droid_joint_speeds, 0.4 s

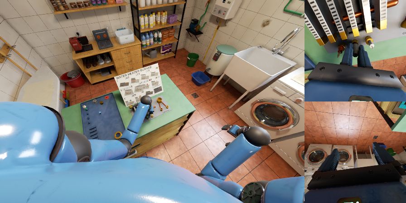R joints 32 -2 139 0 -111 0, 389 -410 1106, 37 -23 -90, 53 85 1, 94. L joints -10 8 97 0 -105 -156, 475 146 932, 0 0 -100, 24 -97 0, 18. Torso joints 803. Base. Camera 100 16 1718, 55 13 -82, 23 -97 0

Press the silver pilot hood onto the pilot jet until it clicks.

[0.00, 0.00, 0.00, 0.00, 0.00, 0.00, 0.00, 0.00, -0.01, -0.04, 0.00, 0.04, 0.00, 1.00, 0.000, 0.000, 0.000, 0.000]
